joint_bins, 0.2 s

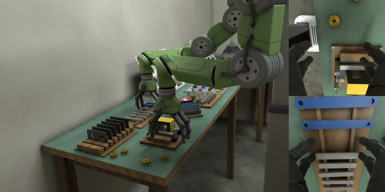R joints 0 4 36 45 148 102 -33, 529 -200 29, 0 0 -100, -100 -1 0, 88, tips 18 -52 146, 18 52 146, -18 55 146, -18 -55 146. L joints -18 -52 42 101 37 -112 -124, 253 139 65, 0 0 -100, 100 1 0, 105, tips 18 61 147, 18 -61 147, -18 -61 146, -18 61 147. Torso joints 832. Base. Camera -119 898 464, 50 -82 -28, -86 -50 -7

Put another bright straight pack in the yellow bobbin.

128 118 146 136 118 150 118 183 128 129 129 128 125 129 128 127 128 128 129 128 155 129 137 141 147 94 120 213 128 128 128 128 128 128 128 128 128 128 128 128 128 128 128 128
